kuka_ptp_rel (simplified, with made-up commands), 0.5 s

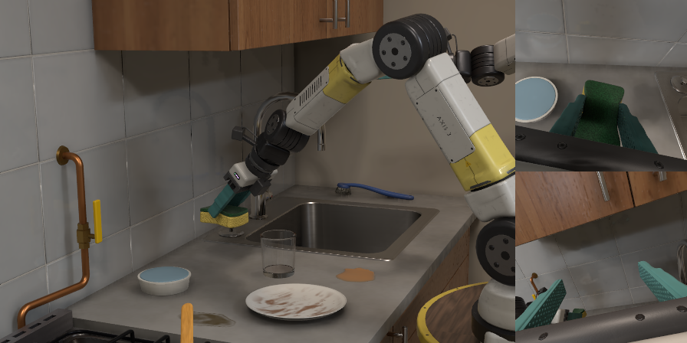R joints 26 -29 -9 137 97 43 65, 484 -275 433, 98 19 -7, 18 -98 -8, 110. L joints -19 28 -2 102 138 -11 38, 743 -16 153, 67 -17 -72, -25 -97 0, 48. Camera -91 1645 603, 40 -89 -19, -91 -41 -2

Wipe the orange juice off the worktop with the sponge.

R: PTP_REL {A1 -0.01, A2 0.08, A3 0.03, A4 -0.03, A5 0.06, A6 -0.03, A7 -0.05}
L: PTP_REL {A1 30.34, A2 -4.26, A3 35.77, A4 9.30, A5 6.65, A6 -0.41, A7 -26.14}
L: GRIP(46.0)
